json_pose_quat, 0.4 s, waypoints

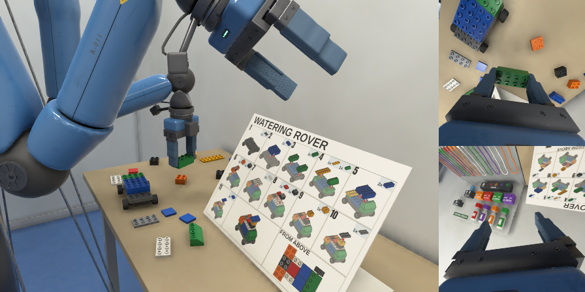R 551 -249 410, 81 -6 -58, -25 86 -44, 94. L 361 214 120, 1 1 -100, 62 78 1, 62. Base. Camera 432 -645 449, 4 95 -32, 100 -3 3
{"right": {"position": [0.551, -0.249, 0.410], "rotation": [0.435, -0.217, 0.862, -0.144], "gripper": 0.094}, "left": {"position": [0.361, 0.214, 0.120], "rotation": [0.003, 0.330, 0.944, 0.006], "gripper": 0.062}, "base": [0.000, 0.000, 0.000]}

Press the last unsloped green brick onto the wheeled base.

{"left": {"position": [0.261, 0.152, 0.107], "rotation": [-0.001, 0.519, 0.855, 0.001], "gripper": 0.053}}
